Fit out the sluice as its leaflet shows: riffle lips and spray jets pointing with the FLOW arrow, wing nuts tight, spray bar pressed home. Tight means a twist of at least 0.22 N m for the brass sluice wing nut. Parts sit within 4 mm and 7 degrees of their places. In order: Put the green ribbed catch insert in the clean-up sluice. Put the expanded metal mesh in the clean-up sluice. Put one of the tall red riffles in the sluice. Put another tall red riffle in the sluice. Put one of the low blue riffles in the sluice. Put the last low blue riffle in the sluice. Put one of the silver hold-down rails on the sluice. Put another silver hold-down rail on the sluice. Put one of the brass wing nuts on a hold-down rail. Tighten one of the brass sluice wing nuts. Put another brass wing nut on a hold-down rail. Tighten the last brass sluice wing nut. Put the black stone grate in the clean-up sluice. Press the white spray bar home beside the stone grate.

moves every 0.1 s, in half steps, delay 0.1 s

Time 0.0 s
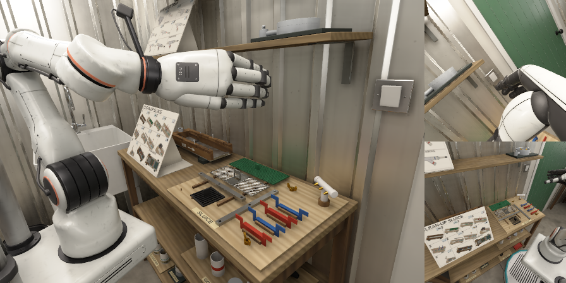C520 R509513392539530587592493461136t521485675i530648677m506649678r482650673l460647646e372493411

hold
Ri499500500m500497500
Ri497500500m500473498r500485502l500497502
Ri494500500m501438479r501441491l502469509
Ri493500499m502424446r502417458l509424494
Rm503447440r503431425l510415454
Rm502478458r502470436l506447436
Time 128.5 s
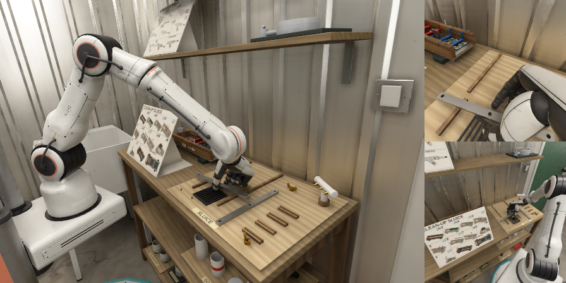C520 R503614449461588526568508573020t522537676i522594678m509562604r486557592l470556584e427495416

Ri499504501
Rt499503501i500498501m500500502r500500502l500500501
Rt499504500i500496500
R497504501499500502500t499505500i500495500
Rt499505500i500493500
Rt500504500
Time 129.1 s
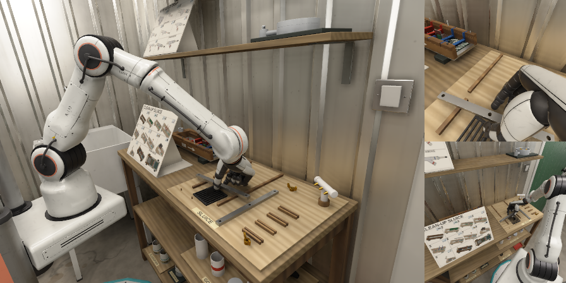C520 R503614450460588526568509573013t521542676i522591678m509562606r486557594l469556584e427495416

Rt500504500i500493500
Rt500504500i500493500
Rt500505500i501493500
Rt500505500i500498499
Rt500506498i501492497m500500499r500500499
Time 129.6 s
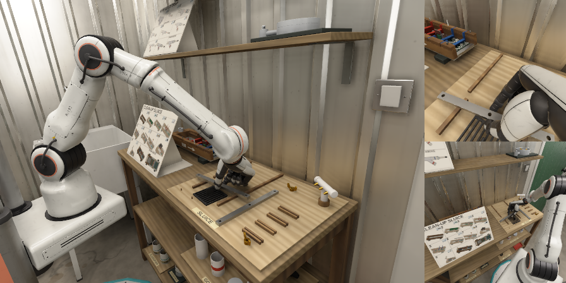C520 R503614449460588526568509573006t521546677i522583679m509562606r486557594l469556584e427495416

Rt501512496i502486495m500500495r500500496l501500496
Rt501517494i503480493l501501496
Rm500500495r500500496l501501496
Rt501518495i503482494m500500495r500500496l501501496
R497500501r500501496
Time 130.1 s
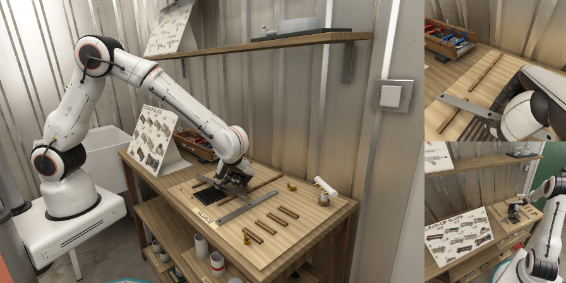C520 R503614449460588526568509573004t522547676i523581678m509562599r486557588l470557579e427495416

R497496501m500500496r500501496l500501497
R496488503m500500496r500501496l500501497
R497478501t501513496i502486495m500500496r500501496l500501497
R498474499t502511497i502488496m500500496r500501496l500501497
R498476499t502507498i502491497m500500496r500501497l500501497
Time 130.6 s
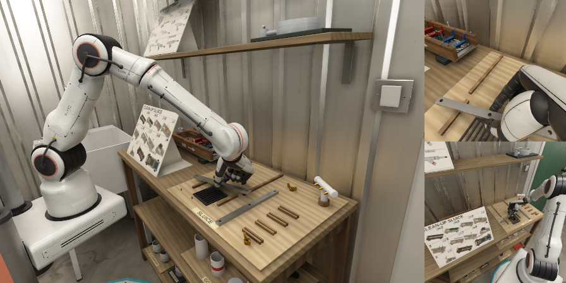C520 R503611449460588526568509573004t521547676i522582678m510563593r486558582l469559574e425494416

R499482502t502510498i502490497m500501496r500502498
R499490502t502512497i502488496
Rt502514496i502486495r499502499
R498498499t502515496i502484495r499502499
Rt502517495i502483494
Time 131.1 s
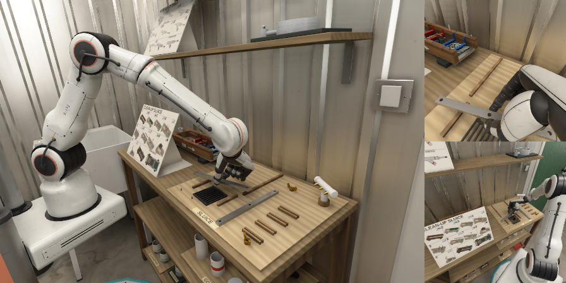C520 R503609449460588526568509573005t521547677i523582678m510564589r486561580l469559572e424493416

R496490503t502518495i503482494
R495476511
R490460524500502500500
R485446544
R478440561500504500500
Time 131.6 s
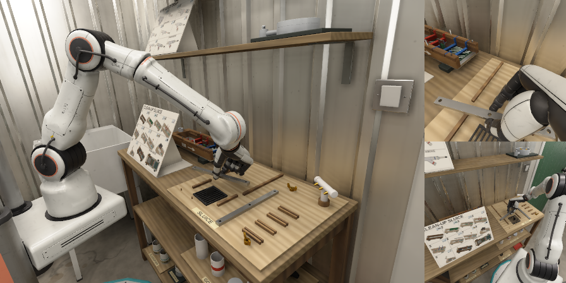C520 R501601455460588526568509572004t521547677i523582679m510564589r486561579l469559572e419490419

R474438574502506501500
R470442586502506501500
R468454594502506501500
R468470596502506501500
R466480599502506501500
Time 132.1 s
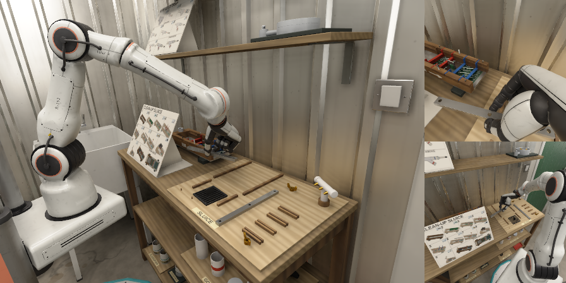C520 R493588478461587529572509568004t521547677i523582679m510564589r486561579l469559572e406483425

R464486603503508499500
R464492603503508499500
R464496603503508499500t503517494
R465500601502508501500
R467498602504508502500
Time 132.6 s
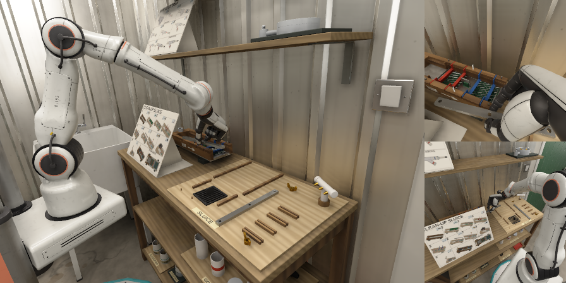C520 R483587507462587532577510564004t521548676i523582679m510564589r486561579l469559572e399481431

R467498602504508500500
R467500602503508499500
R468500594503508499500
R472504582503508499500
R478516561503506499500t503516495i502481493
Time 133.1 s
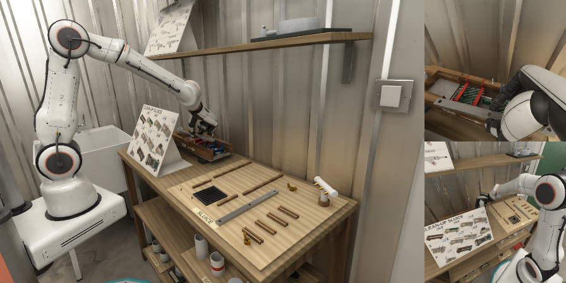C520 R474587534464586536580510559004t521548676i523582679m510564589r486561579l469559572e397482437

R487524538
R495522513503502499500
R500514500
hold
hold
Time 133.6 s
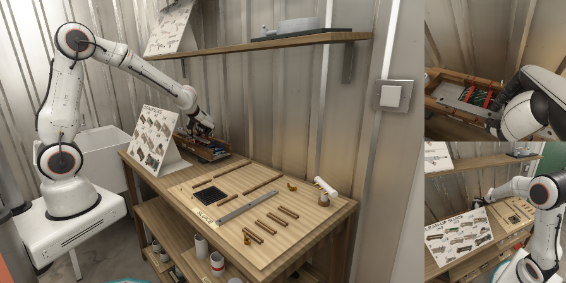C520 R472592539464586537581509558004t522547676i522582679m510564589r486561579l469559572e399483440

hold
hold
hold
hold
R500498496
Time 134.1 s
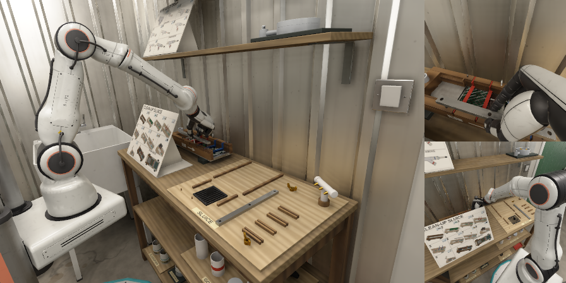C520 R473592539464586537581509557004t522547676i522582679m510564589r486561579l469559572e399483440

hold
hold
hold
R498498499501500498500
R498500499504500496500
R498504499504498496500
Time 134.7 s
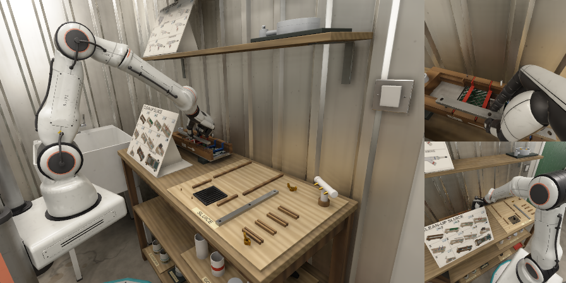C520 R473592539466586538581507558004t522547676i522582679m510564589r486561579l469559572e399483440

R499506497
R499508497
R499510497
R498510499
R498508499
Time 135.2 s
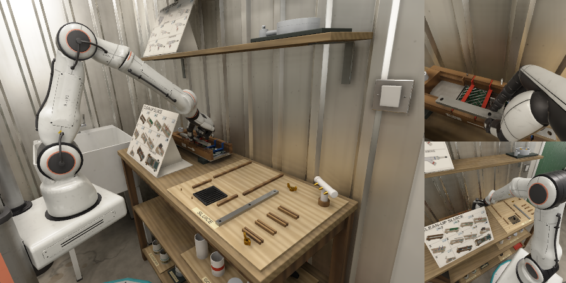C520 R473595539466586539581506558004t522547676i522582679m510564589r486561579l469559572e400483441

R498506499
R499502497
hold
hold
hold
R499500497501500498500
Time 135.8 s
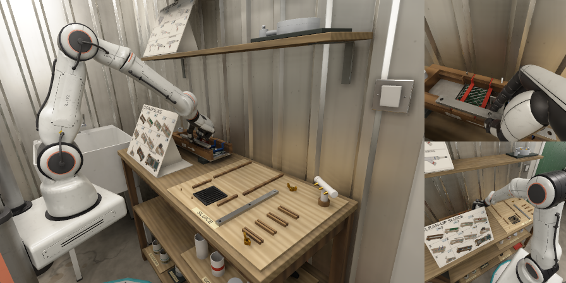C520 R473596539466586539581506558004t522547676i522582679m510564589r486561579l469559572e400483441

R499502497
R498504499
R500506500
R498508499
R499510497
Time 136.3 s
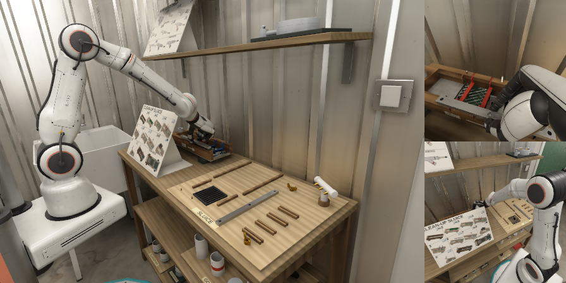C520 R473598539467586539581505558004t522547676i522582679m510564589r486561579l469559572e401484442

R499510497
R499506497
hold
hold
R498498499
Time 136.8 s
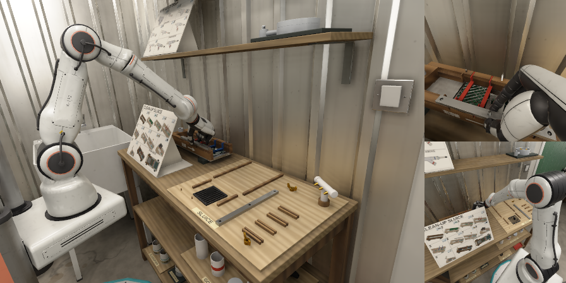C520 R473600539467586539581505558004t522547676i522581678m510564589r486561579l469559572e402484442

hold
hold
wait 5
Rt501512497i502486495
Rt501504499i501495499
Rt500499500i500501500r501500500l499500500
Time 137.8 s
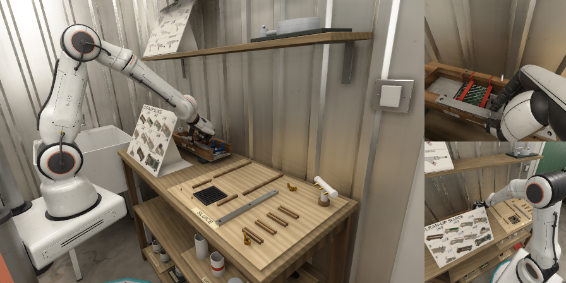C520 R473600539467586539581505558005t522547676i522582678m510564589r486561579l469559572e402484442

Rt500499500i500501500
Rt500499500i499502500
Rt500498500i499502500
Rt500494500i499507500m500499502r499499502l501500502
Rt500490500i499513499m500500503r499498506l502498505
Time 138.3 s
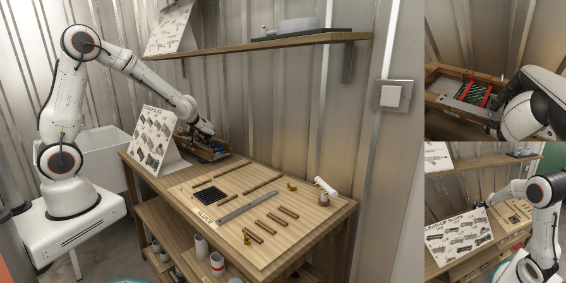C520 R473600539467586539581505558011t522543676i522586679m510563589r486561580l468559573e402484442

Rt500493500i499510499m499499510r499498505l502497507
Rt500498500m499499507r500498509l501499504
Rm500497507l501497504
Ri500499500m500498506r500499507l501498504
Rr500500503l501498504
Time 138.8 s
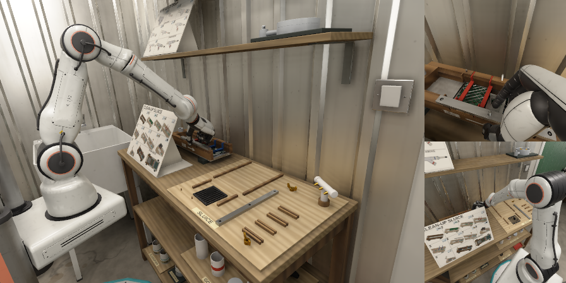C520 R473600539467586539581505558020t522537676i521597678m509560600r486558591l470555581e402484442

Rr500500502
Rm500501502l500501502
hold
R499492497m500501502
R499484497m499502502
R505466498
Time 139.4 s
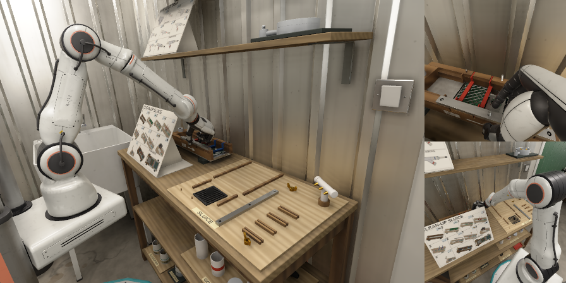C520 R473598539467586539581505558020t522537676i521596678m509561604r486558593l470555584e401484442

R513454500
R537446498
R557448497
R555464494
R539480493
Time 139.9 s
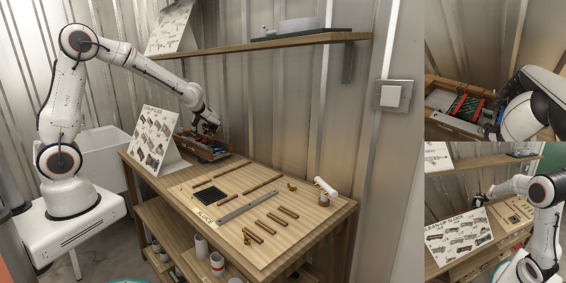C520 R483586538467586539581505558021t522537676i521596678m509562605r486558593l470555584e403484441

R516492495
Ri501499500
R498498499
Ri500499500
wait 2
Rt500499501i500502501
Rt499488503i499515503
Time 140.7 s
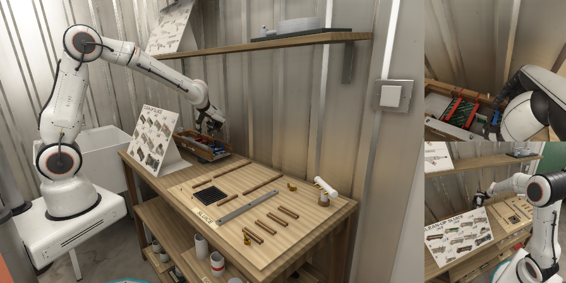C520 R485585538467586539581505558021t522537677i522597678m508562605r486558593l470555584e404484441

Rt499471503i499528502
Rt500457499i500542498
Rt501465497i500532497
Rt501476496i500522496
hold
